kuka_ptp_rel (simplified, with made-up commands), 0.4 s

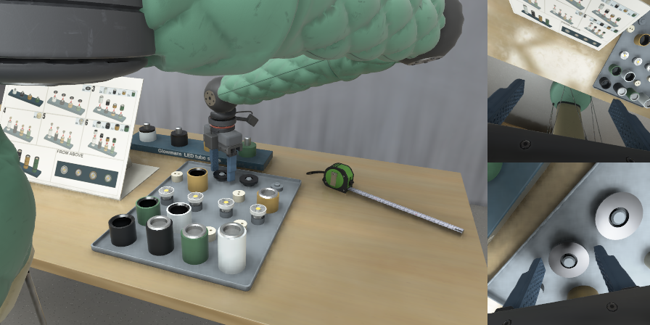R joints 83 39 -109 93 82 -66 100, 799 -192 27, 0 0 -100, -68 -74 0, 65. L joints 108 50 -89 122 -73 97 -107, 618 173 483, 0 0 -100, 0 -100 0, 110. Torso joints 815. Camera -150 -400 511, 89 14 -43, 16 -99 1

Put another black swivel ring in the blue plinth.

R: PTP_REL {A1 -0.05, A2 0.01, A3 0.02, A4 0.00, A5 -0.03, A6 0.01, A7 -0.01}
R: GRIP(37.7)
